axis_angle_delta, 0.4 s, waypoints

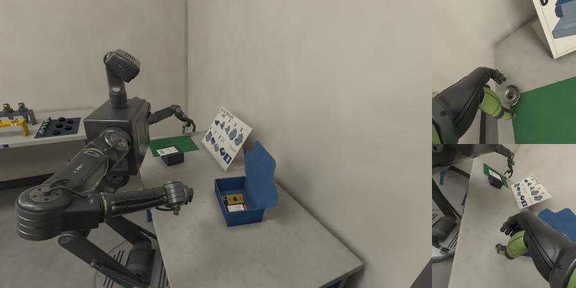R 264 -254 966, 1 17 -99, 10 98 17, 31, tips 15 24 124, 21 70 125, 4 70 125, -12 70 122, -28 72 109. L 270 735 837, 0 1 -100, -84 -54 0, 76, tips 15 -1 124, 24 -92 126, 6 -92 126, -10 -40 66, -22 -39 59. Base. Camera 330 -910 1569, 9 89 -45, 100 -7 5

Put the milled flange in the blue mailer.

right position: 0.0 -0.1 0.0; rotation: 0.36 0.93 -0.09 0.1; gripper: 3.1; middle: 0.0 0.1 0.0; little: 0.0 0.0 0.0
left position: -0.1 0.0 -2.5; rotation: 0.76 -0.64 0.13 0.2; gripper: 7.5; thumb: 0.0 0.0 0.0; index: 0.0 0.0 0.0; middle: 0.0 -0.1 0.0; ring: 0.0 0.0 0.0; little: 0.0 0.0 0.0
base: 0.0 0.0 0.0
